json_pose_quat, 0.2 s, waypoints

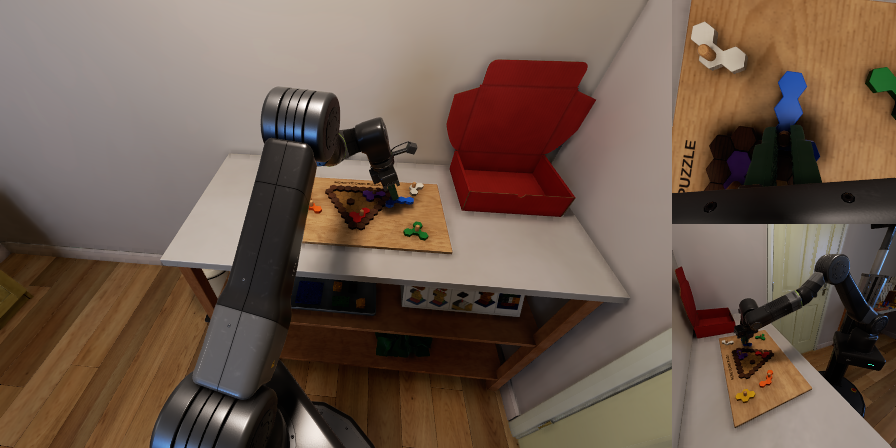R 317 -674 61, -21 -31 -93, -82 57 0, 11. Camera -108 -57 656, 53 -47 -71, -66 -75 0
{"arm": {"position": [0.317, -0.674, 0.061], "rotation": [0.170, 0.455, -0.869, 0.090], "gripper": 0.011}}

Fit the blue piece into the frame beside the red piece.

{"arm": {"position": [0.320, -0.663, 0.086], "rotation": [0.159, 0.558, -0.807, 0.110], "gripper": 0.000}}
